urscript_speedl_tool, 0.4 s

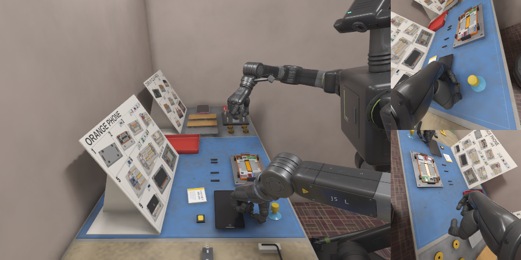R 177 363 1020, 0 100 0, -74 0 -67, 15, tips 17 26 107, 17 68 108, 6 44 74, -10 40 66, -21 39 59. L 128 471 533, 0 100 0, 46 0 -89, 1, tips 18 -34 106, 19 -57 108, 6 -43 70, -9 -40 62, -21 -39 56. Base. Camera 470, -2 37 93, 100 5 0

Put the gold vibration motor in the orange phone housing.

speedl(in_tool([0.000, 0.001, 0.000, 0.00, 0.00, 0.00]), a=5) # right
rq_move(214) # right
set_thumb([0.000, 0.000, 0.000]) # right
set_index([0.000, 0.000, 0.000]) # right
set_middle([0.000, 0.000, 0.000]) # right
set_ring([0.000, 0.000, 0.000]) # right
set_little([0.000, 0.000, 0.000]) # right
speedl(in_tool([0.008, -0.012, -0.027, 0.00, 0.00, 0.00]), a=5) # left
rq_move(255) # left
set_thumb([-0.001, -0.006, -0.003]) # left
set_index([0.000, 0.003, -0.004]) # left
set_middle([0.000, 0.000, -0.009]) # left
set_ring([-0.002, 0.000, -0.007]) # left
set_little([-0.002, -0.003, -0.009]) # left
set_base([0.000, 0.000, 0.000])
